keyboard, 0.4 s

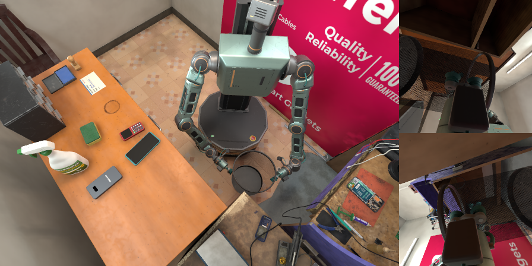R 197 1373 328, 67 -5 -74, 7 100 0, 40. L 438 1376 289, -85 -4 -52, 6 -100 -2, 40. Camera 1821, -1 91 41, 100 1 0

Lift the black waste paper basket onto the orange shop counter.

R> r38 L> r38
